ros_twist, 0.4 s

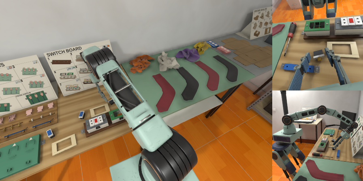R 515 77 55, -61 -21 -77, -32 95 0, 56. Base. Camera -8 106 687, 60 -25 -76, -38 -93 0

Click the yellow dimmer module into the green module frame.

twist: {linear: {x: -0.001, y: 0.000, z: -0.044}, angular: {x: 0.00, y: 0.00, z: 0.00}}
gripper: {position: 0.056}
cmd_vel: {linear: {x: 0.000, y: 0.000}, angular: {z: 0.000}}
